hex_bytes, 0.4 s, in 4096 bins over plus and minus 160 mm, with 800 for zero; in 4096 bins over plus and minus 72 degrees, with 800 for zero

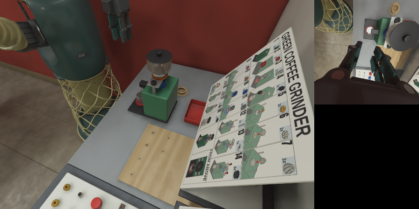R -144 296 632, 1 100 0, 83 -1 -55, 35. Camera 1491, -1 75 66, 100 2 0

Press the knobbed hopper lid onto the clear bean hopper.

7FC7F77F9800800800B06
